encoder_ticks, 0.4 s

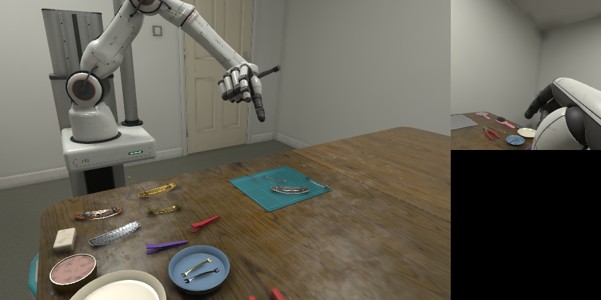R joints -69 31 100 -117 123 120, 509 374 216, 77 -23 -60, 28 -71 64, 53, tips 22 14 177, 21 115 177, 8 62 105, -14 57 94, -30 55 85. Torso joints 394. Camera 1123 -87 368, -80 48 -35, 51 86 2
1268,2398,3190,711,3442,3410,53,22,14,177,21,115,177,8,62,105,-14,57,94,-30,55,85,394

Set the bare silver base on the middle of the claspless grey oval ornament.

1289,2409,3188,705,3327,3285,30,23,30,158,24,96,156,9,62,105,-15,57,95,-30,55,85,394
